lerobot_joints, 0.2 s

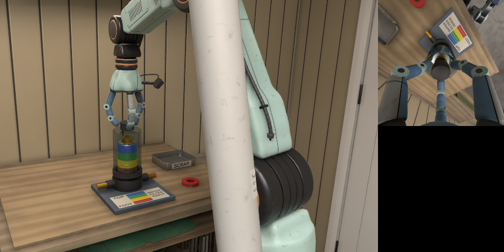R joints 21 11 89 4 70 -108, 441 -166 1037, 0 -1 -100, 7 100 -1, 45, tips 0 -30 147, 26 15 147, -26 15 146. Torso joints 190. Base. Camera -232 549 1275, 53 -81 -24, -83 -55 4
{"j1.pos": 21.2, "j2.pos": 10.7, "j3.pos": 89.4, "j4.pos": 3.8, "j5.pos": 69.7, "j6.pos": -108.2, "grip.pos": 31, "thumb_x.pos": 0.0, "thumb_y.pos": -30.2, "thumb_z.pos": 146.7, "index_x.pos": 26.2, "index_y.pos": 15.4, "index_z.pos": 146.8, "middle_x.pos": -26.4, "middle_y.pos": 15.2, "middle_z.pos": 146.5, "t1.pos": 190.0, "forward.pos": 0.0, "left.pos": 0.0, "turn_left.pos": 0.0}

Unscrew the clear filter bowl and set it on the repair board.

{"j1.pos": 21.1, "j2.pos": 10.8, "j3.pos": 89.3, "j4.pos": 3.7, "j5.pos": 69.9, "j6.pos": -82.5, "grip.pos": 32, "thumb_x.pos": 0.0, "thumb_y.pos": -30.7, "thumb_z.pos": 146.8, "index_x.pos": 26.2, "index_y.pos": 15.6, "index_z.pos": 146.7, "middle_x.pos": -27.0, "middle_y.pos": 15.4, "middle_z.pos": 146.4, "t1.pos": 190.0, "forward.pos": -0.1, "left.pos": 0.0, "turn_left.pos": 0.0}
